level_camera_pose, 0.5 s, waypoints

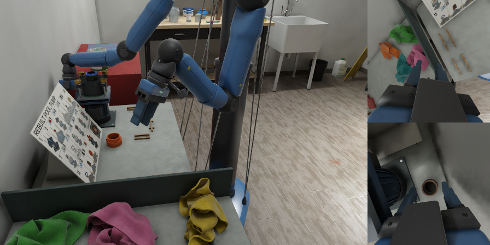R -581 645 1283, 0 91 -42, -100 0 0, 66. L -127 420 730, -41 87 -28, 47 46 75, 38. Base. Camera 724, 1 50 86, 100 -1 0
R355661571500591458400500500066 L468605432459587472547546575038 B500500500

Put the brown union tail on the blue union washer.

R355673571502591458400500495066
